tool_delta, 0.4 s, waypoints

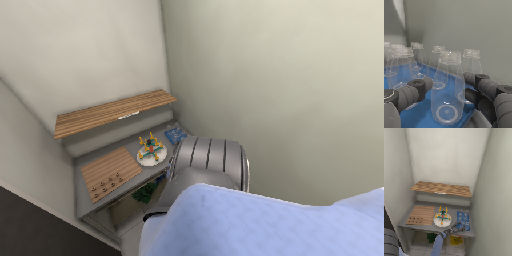R -93 918 925, 24 7 97, 97 1 -24, 49, tips 0 -37 176, 15 32 178, -15 37 178. Base. Head -77 38. Camera 1760, 0 62 79, 100 0 0

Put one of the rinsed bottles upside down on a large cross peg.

R517500495501501497485t500508498i500492498m500492499 E500500
